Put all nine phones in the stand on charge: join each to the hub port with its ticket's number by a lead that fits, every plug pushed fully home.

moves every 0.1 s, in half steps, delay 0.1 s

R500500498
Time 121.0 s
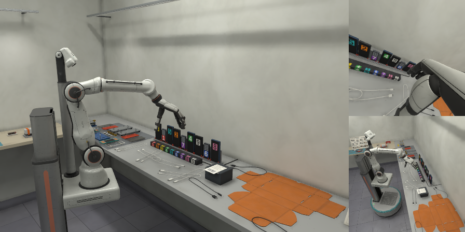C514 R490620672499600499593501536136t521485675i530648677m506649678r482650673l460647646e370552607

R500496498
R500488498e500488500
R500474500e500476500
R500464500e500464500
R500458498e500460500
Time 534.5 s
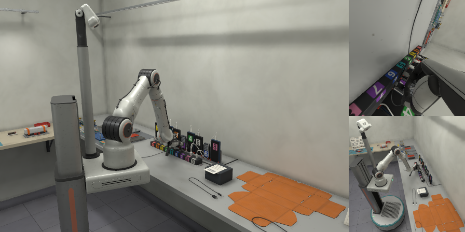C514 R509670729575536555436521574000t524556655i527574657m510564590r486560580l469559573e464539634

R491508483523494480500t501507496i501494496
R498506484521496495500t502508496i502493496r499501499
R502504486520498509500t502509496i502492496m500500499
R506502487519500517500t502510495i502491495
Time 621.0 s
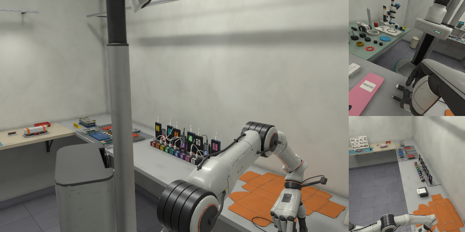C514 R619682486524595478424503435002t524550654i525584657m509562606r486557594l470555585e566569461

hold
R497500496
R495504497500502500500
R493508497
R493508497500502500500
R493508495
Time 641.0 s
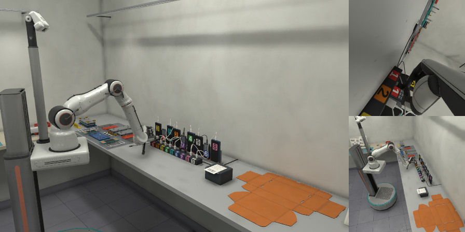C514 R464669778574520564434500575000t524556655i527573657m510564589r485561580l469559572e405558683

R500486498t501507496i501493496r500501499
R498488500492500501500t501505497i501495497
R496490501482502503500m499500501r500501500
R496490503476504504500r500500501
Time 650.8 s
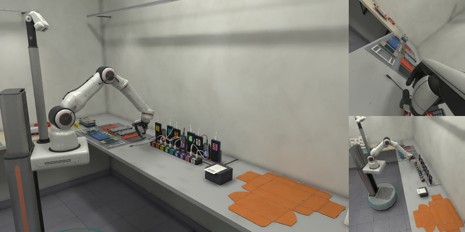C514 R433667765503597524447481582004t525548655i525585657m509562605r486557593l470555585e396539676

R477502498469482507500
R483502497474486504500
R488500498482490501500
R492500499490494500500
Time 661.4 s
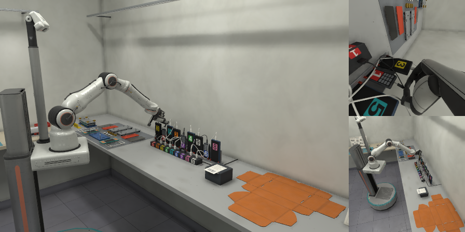C514 R482648798572556541446509583000t524556655i527573657m510564590r486561580l469559573e396547684

R498496502502500498500t501506497i501495497
R493498497507500493500t501507497i501494497r500500499
R489500494514500488500t501508496i501493496l501500499
R488500488518500483500t501509496m500500499
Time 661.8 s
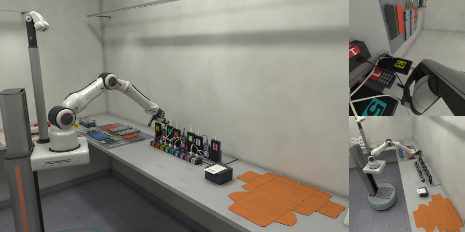C514 R482648799573553543445508583000t524556655i527573657m510564590r486561580l469559573e396548684

R487502484521498478500t502510495i502491495
R487504482524498474500
R489506481526500474500
R489508481524502474500
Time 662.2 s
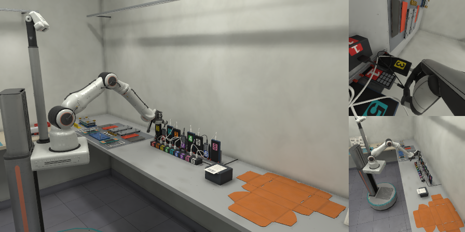C514 R480647797579534551445503583000t524556655i527573657m510564589r486561580l469559572e397547684

R489508481519502479500
R490510485513500482500
R492510489512500484500
R492510489512500486500
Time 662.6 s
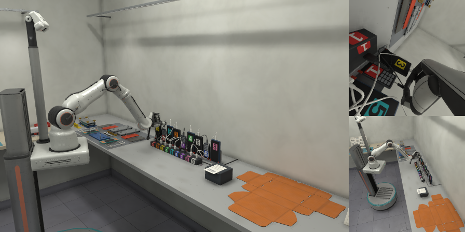C514 R478646795583514554445499584000t524556655i527573657m510564589r486561580l469559572e398552686

R494510491507500491500
R497508494
R497506496500502500500
hold
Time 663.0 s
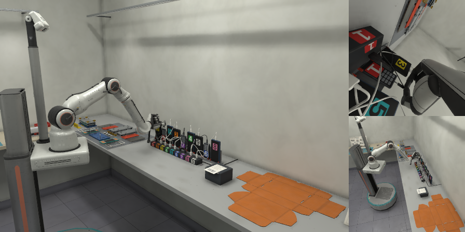C514 R478646794583504555445499584000t524556655i527573657m510564589r486561580l469559572e399555687

R499506494
hold
hold
R497500496500500500500
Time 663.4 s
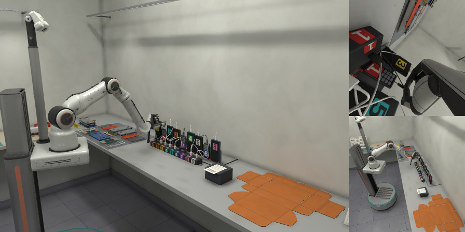C514 R478646794584504554446498584000t524556655i527573657m510564589r486561580l469559572e399555687

R498494498
R498488498
R500484498500500500500t501509495i501492495
R502486498493500507500t501506497i501495497l500501500
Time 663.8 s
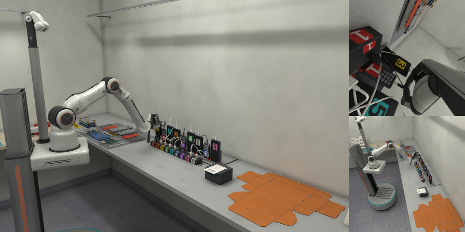C514 R477645794584505554446498584000t524556655i527573657m510564589r486561580l469559572e399554687

R504492497484502517500t501505497
R504490497481502521500t501506497i501495497m500500501
R502492498481500521500t501507497i501494497
R504492497481500521500t501508496i501493496
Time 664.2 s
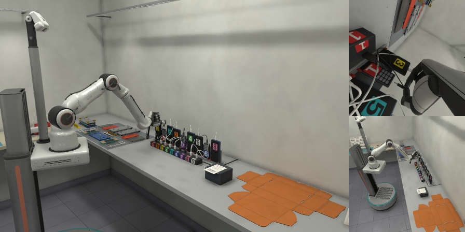C514 R478644794583517553446501584000t524556655i527573657m510564589r486561579l468560572e397549685

R506490497481502519500t501509496
R506490497483502519500t501510495i501492495m500500499
R504492497484502517500i501491494
R501496496490500512500
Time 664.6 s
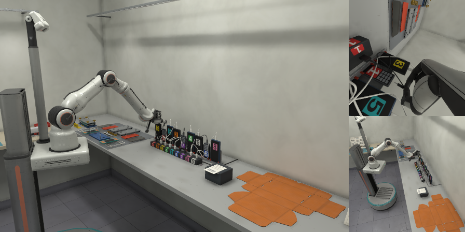C514 R479644794580536548447505584000t524556655i527573657m510564589r486561579l468560572e395543682

R500494498495500507500
hold
R500496498t501508496i501493496
Rt501505497i501495497
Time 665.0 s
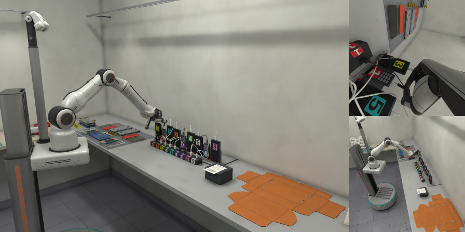C514 R479644794578543546447506584000t524556655i527573657m510564589r486561579l468560572e394542681

Rm500500501l501499500
Rl501499501
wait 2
R500500500498500500500
R501504504496500501500
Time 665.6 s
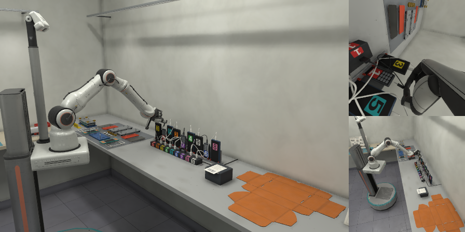C514 R480644794578543546447506584000t524555655i527573657m510564589r486561580l469559573e394542681

R501504506494498503500
R501504506494498503500
R503502506t501506497
R501506508
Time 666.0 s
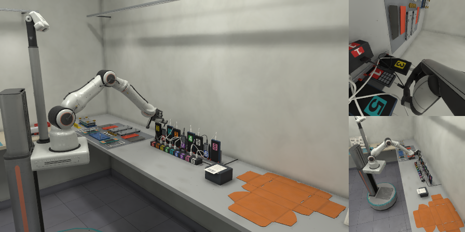C514 R480646796576546545446509584000t524555655i527573657m510564590r486561580l469559573e395543682

R503506508
R503504508r500500501
R503500506
hold
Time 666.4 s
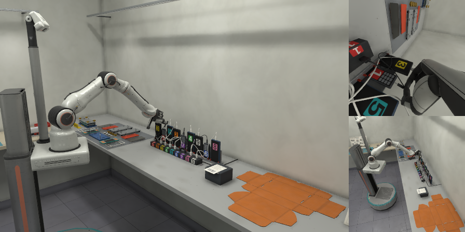C514 R481648798576547545446509584000t524555655i527573657m510564590r486561580l469559573e395546684

R500498500
R498500500502500500500
R495500497509498493500
R490500489516498485500
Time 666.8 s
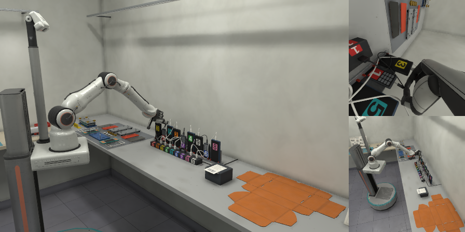C514 R481648799577545545446508584000t524555655i527573657m510564590r486561581l469559573e396547684

R490500485519498481500r500500499
R492500485521498480500t501507497i501494497
R492502485521500480500t501508496i501493496l500500499
R492502485519500481500t502509496
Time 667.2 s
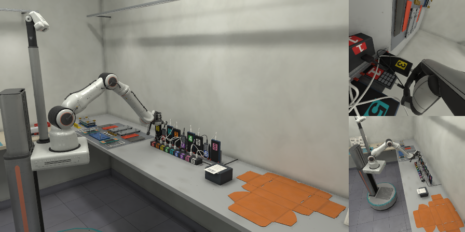C514 R480647797581529552445503584000t524556655i527573657m510564590r486561580l469559573e397548684

R492504487515500481500t502510495i502492495
R492504489514500484500i502491495m500500499r499501499
R493504491514500484500t502510495l501501500
R492504489512500486500
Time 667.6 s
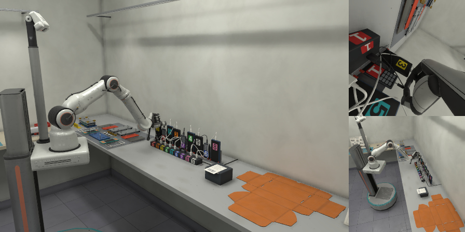C514 R478647795583512554445500584000t524556655i527573657m510564589r486561579l468559572e398552686

R494504491507500491500
R497502494
hold
hold
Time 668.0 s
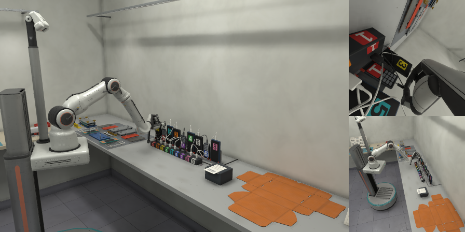C514 R477647794583505555445500584000t524556655i527573657m510564589r485561579l469560572e399555687

R499504496496500511500
R499508496491500518500
R499508496492500513500t501509495i501492495
R497514496t501508496
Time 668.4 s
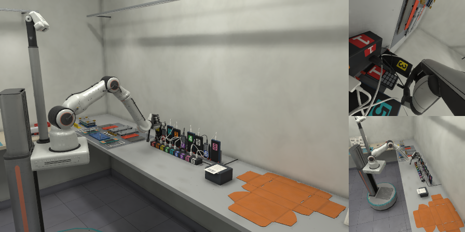C514 R478648794583513554445499584000t524556655i527573657m510564589r485561579l469560572e399553686

R497518496t502509495
R497522496t503510495i502491495
R497526496i502491494
R497530496
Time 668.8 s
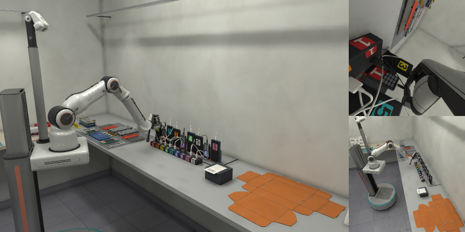C514 R478649794582514555445499583000t522556655i527573657m510564589r485561579l469560572e399554686

R498534498
R498536498
R498536498
R498534498496504503500
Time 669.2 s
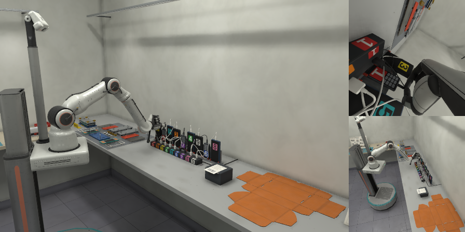C514 R478650794582514556444498583000t522556655i527573657m510564589r485561579l469560572e400555686

R498526498
R498516498
R498506498
R498498498
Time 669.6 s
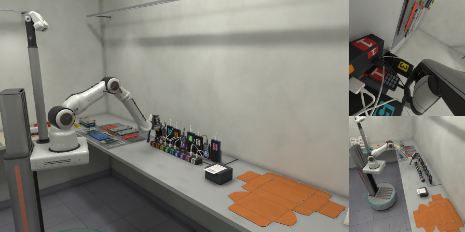C514 R478650794582515555444498583000t522556656i527573657m510564589r485561579l469560572e400555686

R498496498
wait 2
R498496498t503509495i502493495m499500502r500500501l501499501
Rt502502497i500501497m499501505r500499502l502497504
Rt502493499i499511499m499498512r500498507l501498506
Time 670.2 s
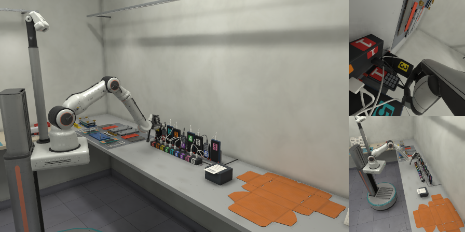C514 R478650794582516555444499583000t523556656i527573657m509564589r485561580l469559572e399553686

Rt501490499i498514499m500498513r500498507l501498507
Ri498515501
Ri497515503m500499504r500500503l500500502
Ri497515504m500500503r500500503l500500502
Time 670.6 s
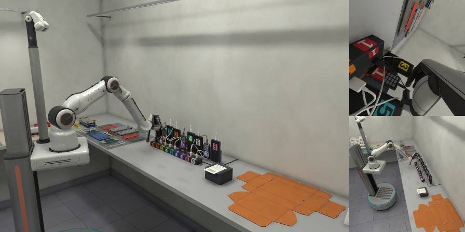C514 R478650793582516555445499583003t524547654i527579653m509562603r486559588l470556580e399553685

Ri497515504r500500503l500500502
Ri497514504r500500503l501500502
Ri498508504r500499502l501500502
R505492503r500499502
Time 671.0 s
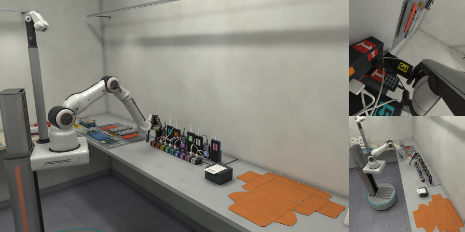C514 R477650793582516555444499583009t524545654i525590655m509562606r486559591l469556582e399553686

R503492504l501499502
R498488502i498505504r500499501
R494486499r500499501
R482476489i499503503
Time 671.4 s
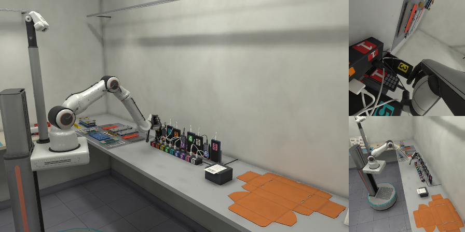C514 R476650793582516555444499583010t524545654i524591657m509562606r486558593l470555585e399552685

R468464475i499500501
R470450448497502507500i501495498
R487446419494502515500i501494497
R511448393493500521500i501495497
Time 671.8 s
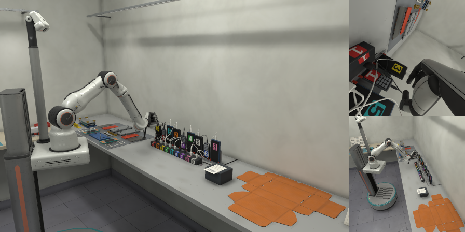C514 R471644787582518554445499584011t524546654i524593659m509562606r486557594l470555585e395543682

R528458380492500524500
R537462377491500522500
R539466376493500519500
R539468374493502517500
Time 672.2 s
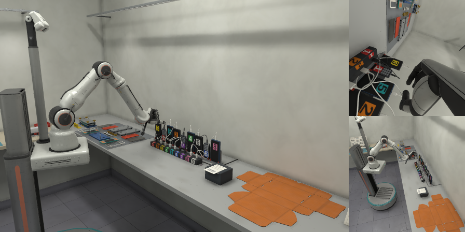C514 R475635763578533553445494584008t524546654i525589657m509562606r486557594l470555585e393528665

R541468372492502515500
R539468374492498513500
R539470374490496512500
R539470374489496510500
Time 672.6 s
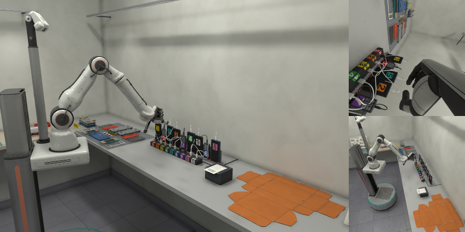C514 R482629737573544552445492583008t524546654i525589657m509562606r486557594l470555585e392521650

R539470376487494508500
R537472387487490506500
R531474402486488504500
R523482426486490504500
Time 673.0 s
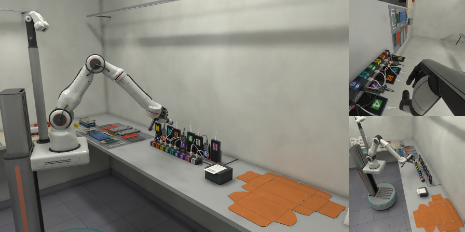C514 R490623712567552553440495580008t524546654i525588657m509562606r486557594l470555585e392519638

R515488451490494504500
R507492470492496501500
R503496483
R501496492
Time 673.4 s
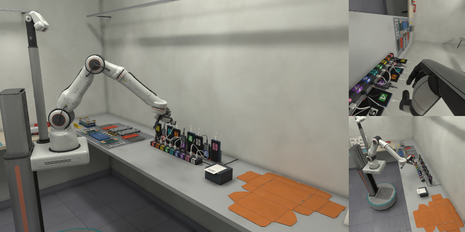C514 R493621701563557554435499576008t524546654i525588657m509562606r486557594l470555585e394519634

hold
hold
hold
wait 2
R507504509504500497500t500499500
